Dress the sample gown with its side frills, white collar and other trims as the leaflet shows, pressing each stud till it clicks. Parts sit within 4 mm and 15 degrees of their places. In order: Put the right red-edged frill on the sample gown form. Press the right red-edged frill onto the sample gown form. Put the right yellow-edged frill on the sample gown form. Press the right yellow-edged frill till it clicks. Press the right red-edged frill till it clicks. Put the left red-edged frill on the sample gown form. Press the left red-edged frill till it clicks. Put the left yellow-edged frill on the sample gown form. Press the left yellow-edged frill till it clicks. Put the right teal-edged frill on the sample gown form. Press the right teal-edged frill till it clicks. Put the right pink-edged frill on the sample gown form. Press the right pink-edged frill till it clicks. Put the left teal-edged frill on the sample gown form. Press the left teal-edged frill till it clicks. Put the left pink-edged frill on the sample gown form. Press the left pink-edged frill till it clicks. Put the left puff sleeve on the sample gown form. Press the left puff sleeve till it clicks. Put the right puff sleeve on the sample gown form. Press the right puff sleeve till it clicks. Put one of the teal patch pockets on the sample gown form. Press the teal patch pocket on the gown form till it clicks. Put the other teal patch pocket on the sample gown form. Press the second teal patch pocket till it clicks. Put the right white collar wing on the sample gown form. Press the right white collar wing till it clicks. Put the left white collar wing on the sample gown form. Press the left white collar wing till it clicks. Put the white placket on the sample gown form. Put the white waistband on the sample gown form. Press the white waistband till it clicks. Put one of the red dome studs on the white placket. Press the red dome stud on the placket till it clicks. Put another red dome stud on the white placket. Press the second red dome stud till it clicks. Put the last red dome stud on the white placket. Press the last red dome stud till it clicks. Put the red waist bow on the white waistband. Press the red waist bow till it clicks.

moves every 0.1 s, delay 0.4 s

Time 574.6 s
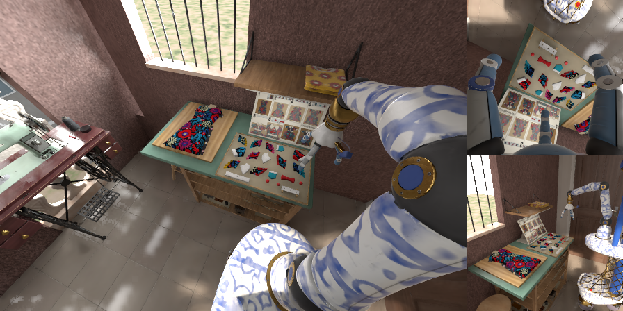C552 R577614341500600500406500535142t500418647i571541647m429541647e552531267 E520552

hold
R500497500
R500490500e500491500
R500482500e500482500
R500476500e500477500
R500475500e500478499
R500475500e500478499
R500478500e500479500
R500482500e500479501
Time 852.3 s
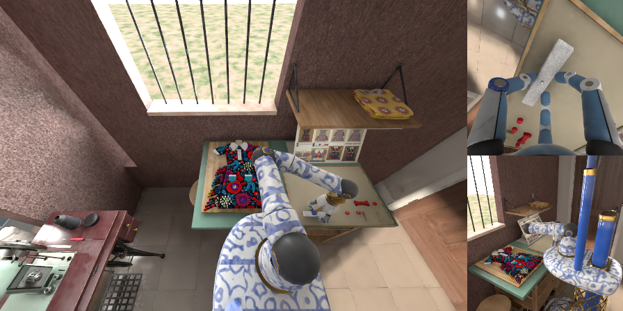C551 R605695318500600499503501600036t500475647i522514646m477514646e529622347 E500552

R450490540e449489476
R451493540e457491476
R450496540e461493475
R450497540e467496476
R449498540500499500500e472497477
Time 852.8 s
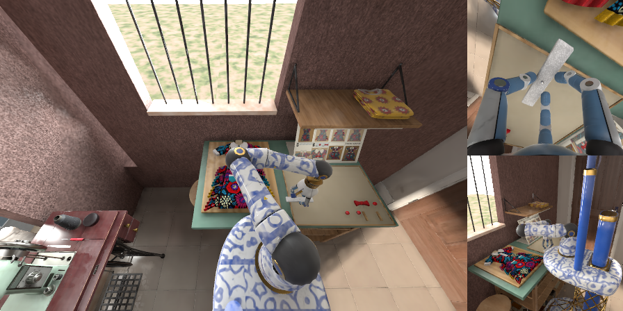C551 R583687336501600499502501600036t500475647i522514646m477514646e502616340 E500552

R450500540e477498479
R450501541501499501500e482499483
R450502540e485499485
R450502540e490500490
R450502541e493500493
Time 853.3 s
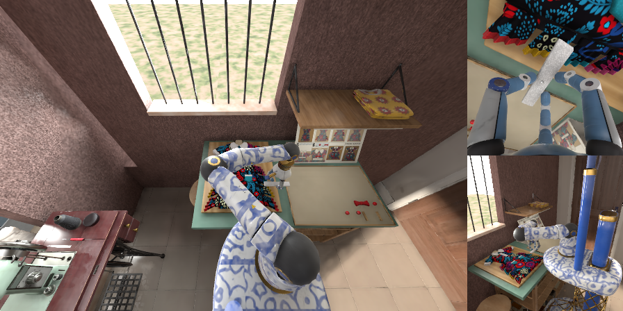C551 R557685357501600498502501600036t500475647i522514646m477514646e482613326 E500552

R451501540e497501497
R454501537501499501500e500501500
R459501533e503501503
R469501526e504501505
R481501517e503501503
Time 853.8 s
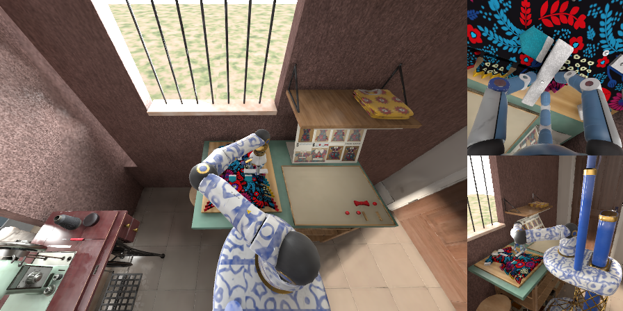C551 R530685378501600499501501600036t500475647i522514646m477514646e475613320 E500552

R492500508
hold
hold
hold
hold
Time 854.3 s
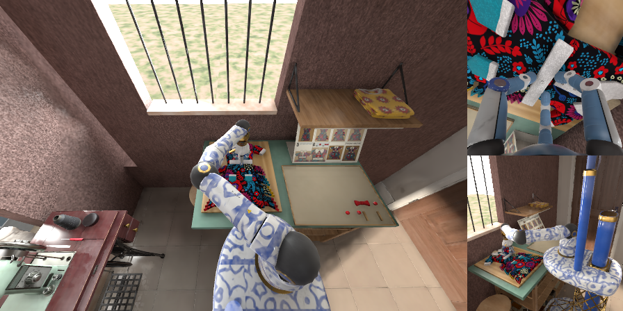C551 R511685393501600499500501600036t500475647i522514646m477514646e476613321 E500552

R501503501501500500500
R500507502502500500500
R500507501
R500505500
hold
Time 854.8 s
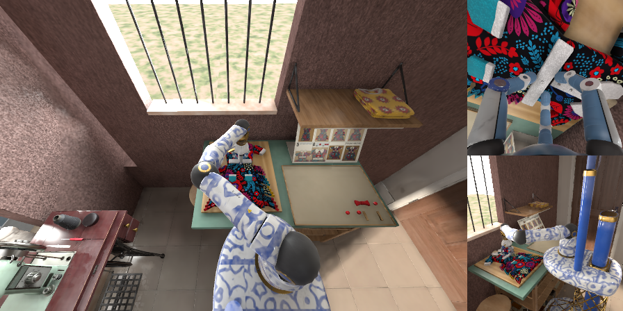C551 R511685394500600499500501600036t500475647i522514646m477514646e476613321 E500552

R500501500
hold
hold
R501501500
R501503500t500501499i500499499m500499499
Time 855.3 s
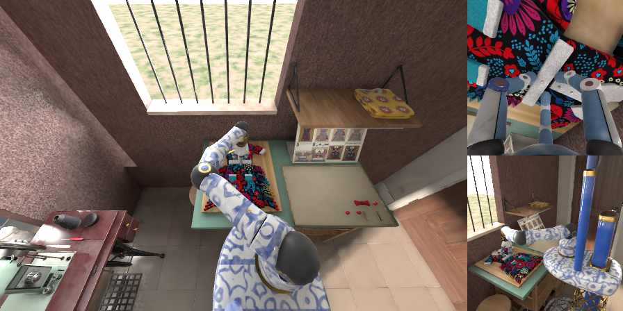C551 R511688394500600501500499600036t500475647i522514646m477514646e476614321 E500552

Rt500497500i502500500m498500500
R500499500t500495500i504501501m496501501
R500493500i504502501
R500488501
R503489506502500500500
R505493512503500500500e504500505
R506495514504500500500e505502506
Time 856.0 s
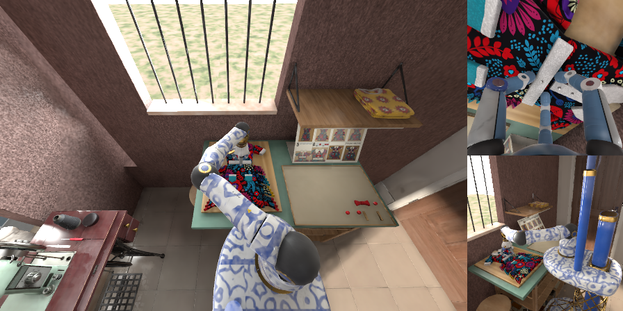C551 R511688394500600501500499600039t500472647i523514646m476514646e476615321 E500552

R506496512503500500500e505500506
R503499507502500500500e503500502
R501503503e501502501
R500506501501500500500e500503500
R500506501e500503500
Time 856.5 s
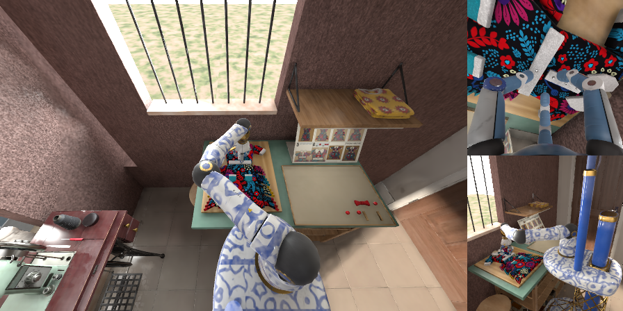C551 R513684398500600505500495600044t500470647i526515647m474515647e478613322 E500552

R501506500e500503500
R501508500e501506501
R500511500
R500516500
R500516501
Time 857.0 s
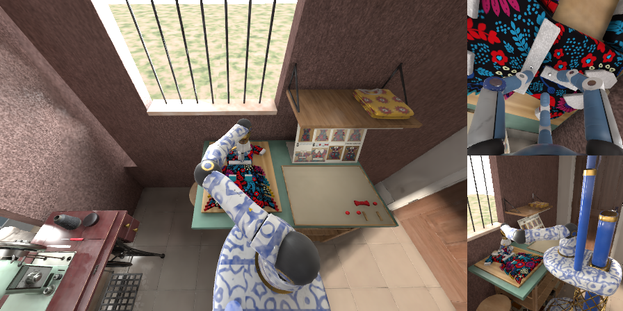C551 R513686401500600507500493600044t500470647i526515647m474515647e479615323 E500552

Rt500497503
Rt500495504
hold
R500512502i497498500m503499500
R500505501502500500500t500502503i495497500m505497500
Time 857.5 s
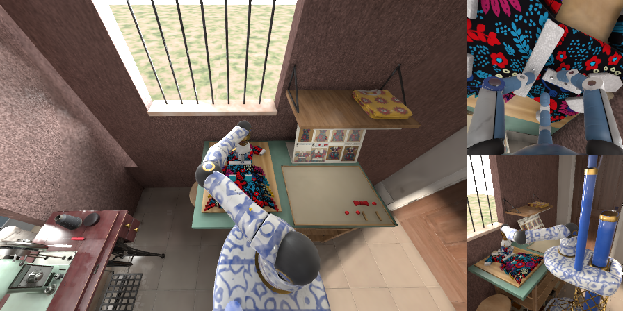C551 R514689401500600505500495600042t500473644i526515647m474515647e479617325 E500552

R500498500501500500500t500506503
R502493500t500502502i495497500m505497500
R505490498502500500500t500505500i496497500m504498500
R514488492t500507497i491495496m509495496e495496497
R525489486t500503500i498499500m502499500e497497498
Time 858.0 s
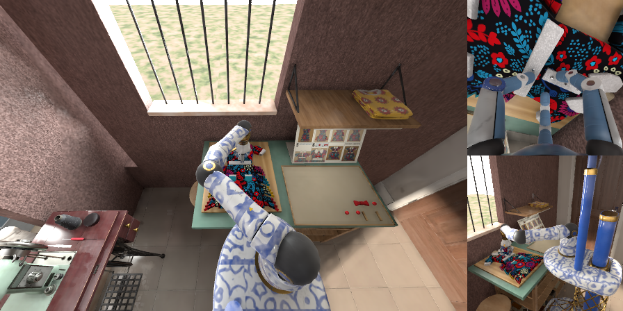C551 R514688400500600505500495600039t500473645i524514647m476514647e479616325 E500552

R540490478e501496501
R551491471t500498501
R555493467
R556493467e512496511
R556494467498500500500e517498515
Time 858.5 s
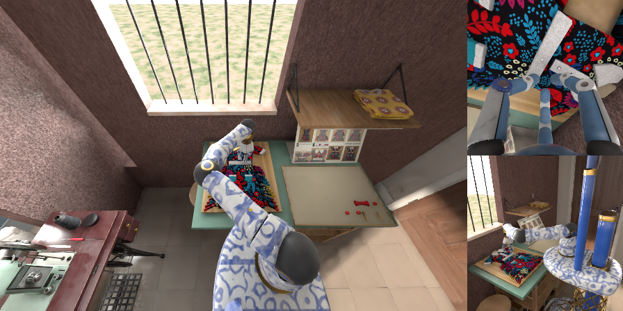C551 R519683397500600506500494600021t500481646i516509645m484509645e478613323 E500552

R557495467e520499517
R557496467498501499500e523497518
R556497467498501499500e528499520
R556497467e532499521
R557498467e538501522
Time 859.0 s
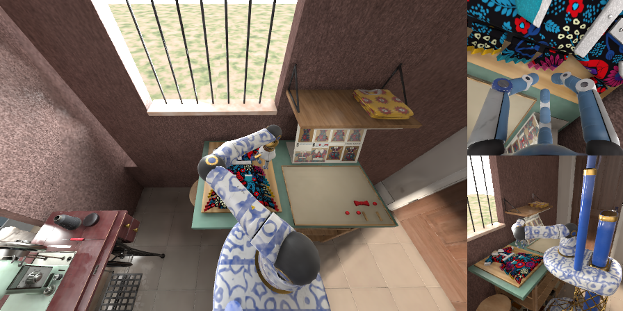C551 R547680380499600506500494600025t500479647i518510647m482510647e483610327 E500552

R557500466e541501521
R556501467498501499500e543502519
R556503467e548503518
R556504467e552505515
R556506467499500500500e554504512
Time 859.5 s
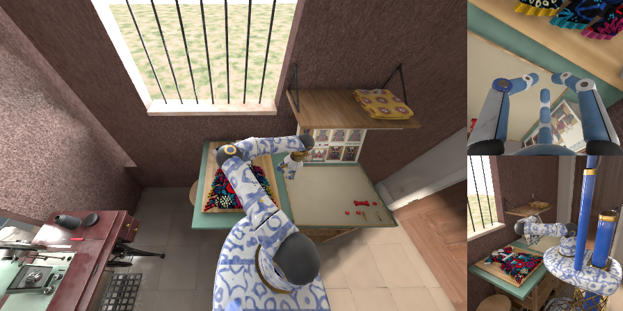C551 R576678363499600505501495600025t500479647i518510647m482510647e499609338 E500552

R555508467e556508509
R555510467499501499500e557510505
R554516467499501499500e555512500
R553519468
R552519470e557513491
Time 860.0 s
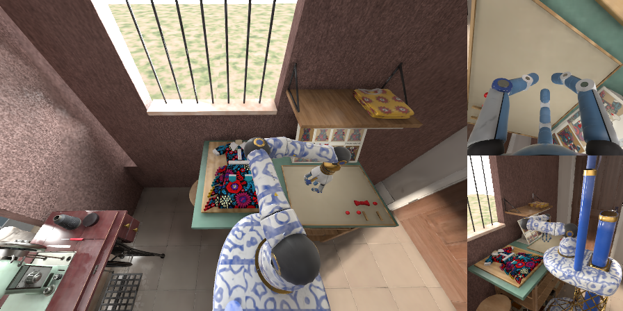C551 R603679347500600503502497600025t500479647i518510647m482510647e525610347 E500552

R550519471e553515488
R544518473499501499500e547513486
R532513481e531510489
R520508489500500499500e519507492
R509504495
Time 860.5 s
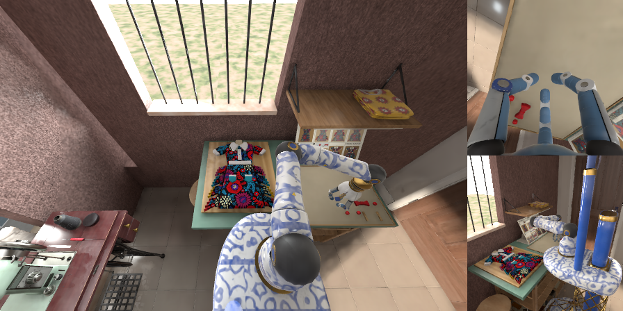C551 R634688328499600501502499600025t500479647i518510647m482510647e556616346 E500552

R503501499
hold
hold
R500500500
hold
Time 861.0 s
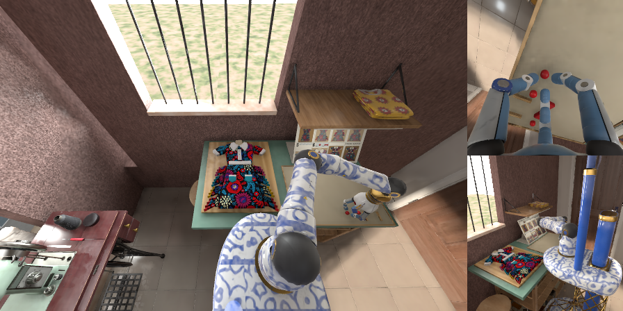C551 R649694319499600500503500600025t500479647i518510647m482510647e571620340 E500552

hold
R499506500500499500500
R499513500
R499517500500498499500
R499516499500498499500
R499509500
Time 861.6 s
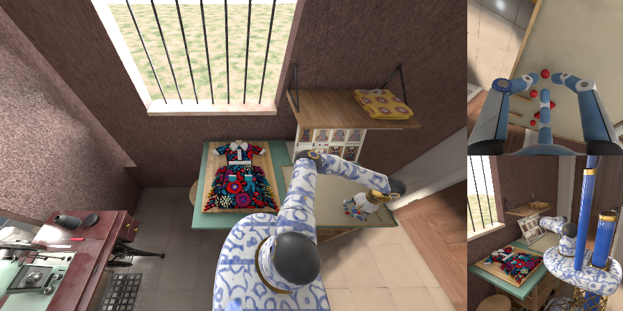C551 R649694319500600500503500600025t500479647i518510647m482510647e571620341 E500552

hold
R500504500
Ri501500500
Rt500502500i498499500m502499500
Rt500504500i496498500m504498500
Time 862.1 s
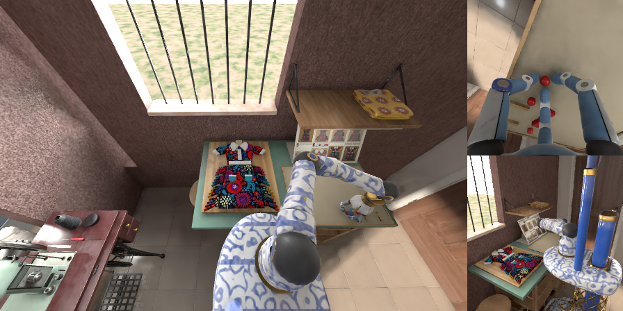C551 R649700319501600500500500600025t500479646i517510646m482510646e571623341 E500552

hold
Rt500504500i496497500m504498500
Rt500504500i497497500m504498500
Rt500505500i497497500m504498500
Rt500502499i498498499m501499499
Ri498498498m501499498
hold
R500499501m501499499
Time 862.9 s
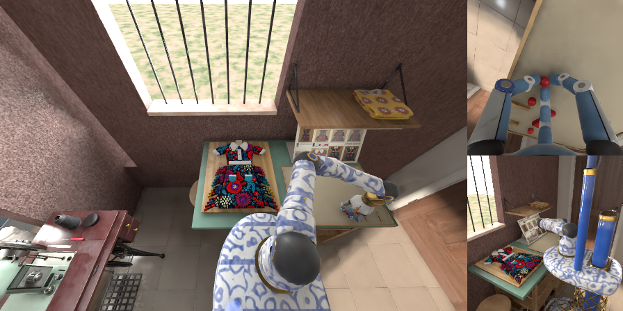C551 R649700319501600500500500600016t500483647i513508646m487508646e571623341 E500552

R500494501
R500490501e499497501
R500488500m501500500e499496501
R500492500i499498499e501497500
Re500499500
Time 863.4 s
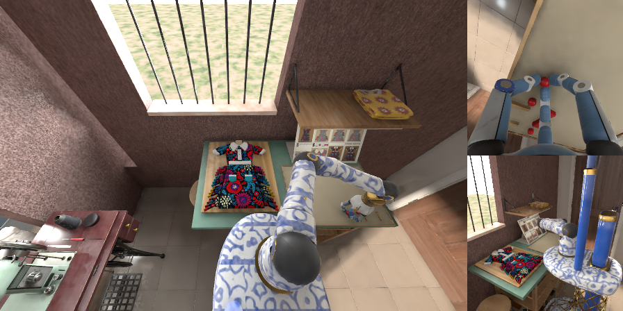C551 R649700319501600500500500600015t500483646i513508646m488507645e571623341 E500552

Rt500502499
hold
R499500501
R494499504
R486498508
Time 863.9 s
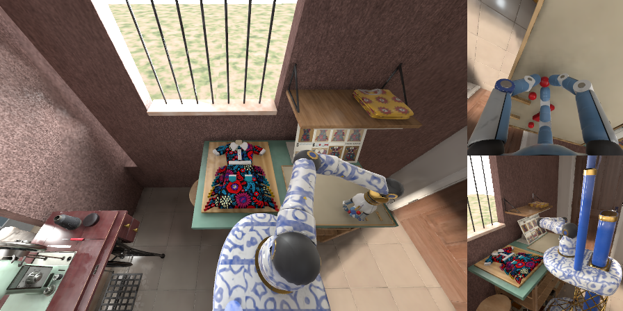C551 R649696319501600500500500600015t500483646i513508646m488507646e571621341 E500552

R473496516
R461494523e459495513
R452492529e448495513
R448492531e445493510
R446492532e444493506
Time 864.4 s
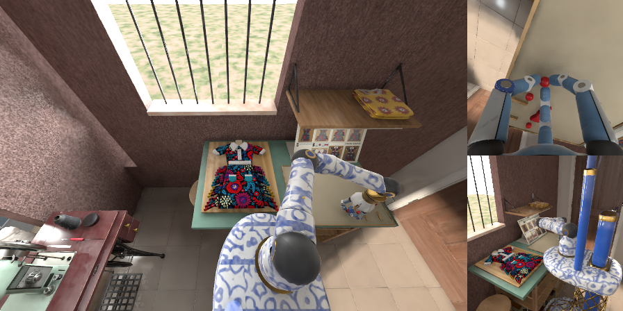C551 R646695321501600500500500600015t500483646i513508646m488507646e568621342 E500552

R446492532e443493502
R446493532e446491498
R446494532499499501500e445493494
R446494532e449493491
R446494532e450493488
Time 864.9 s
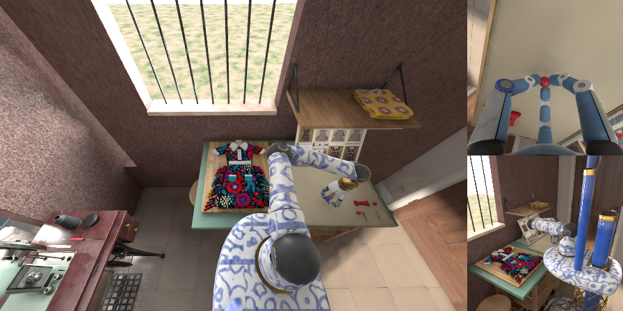C551 R622692335501600501500499600015t500483646i513508646m488507646e541617348 E500552

R447495532e455495485
R447495532e457495483
R447496532e460495482
R446495532e464495481
R446496532t500503499i498497499m500499500e468494481
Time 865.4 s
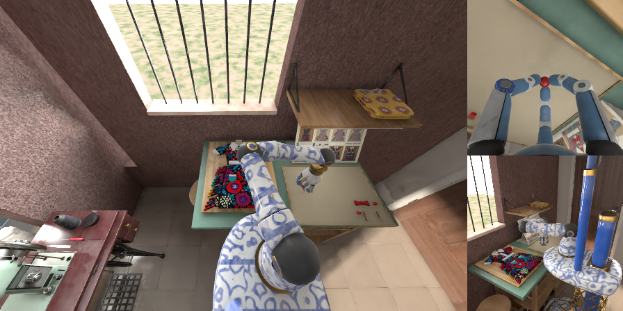C551 R593688352501600500499500600015t500483646i513508646m488507646e513613344 E500552

R447497532e472498482
R446496532e476497483
R446497532e479498484
R447498532e484500487
R446498532e487501489
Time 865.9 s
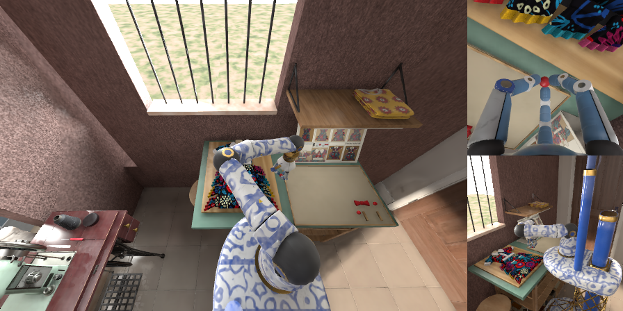C551 R565685369501600500499500600015t500483646i513508646m488507646e492611334 E500552

R446500532
R447500532
R450499530e498501498
R456499527e501504501
R467500520
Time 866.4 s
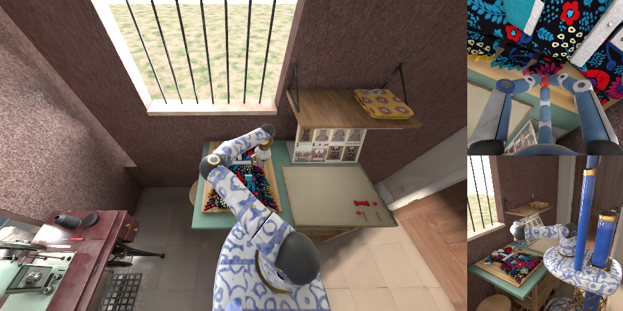C551 R537684386501600499499501600015t500483646i513508646m487507646e482611327 E500552

R479500513
R491500506
hold
hold
R501499500
